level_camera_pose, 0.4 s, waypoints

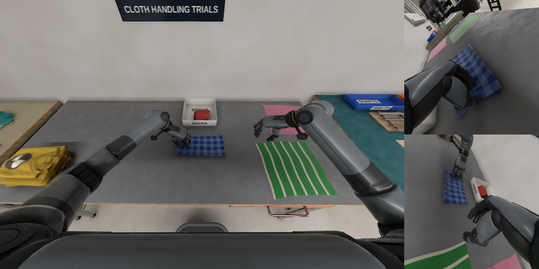R 286 500 379, 1 100 0, -80 1 60, 34, tips 17 22 123, 26 72 125, 6 72 125, -15 72 121. L -116 644 434, 1 100 1, -100 1 3, 22, tips 17 -26 123, 25 -65 125, 6 -64 125, -14 -64 121. Base. Head 0 52. Camera 1461, 0 79 62, 100 0 0
R571625345501600500420501560034t500500500i500500500m500500500r500500500 L471661358501600501400501503022t500500500i500500500m500500500r500500500 B500500500 E500500

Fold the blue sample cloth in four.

R571625345501600499420501560033 L472662358500600501400500503008t500494500i500508500m500509500r501510500
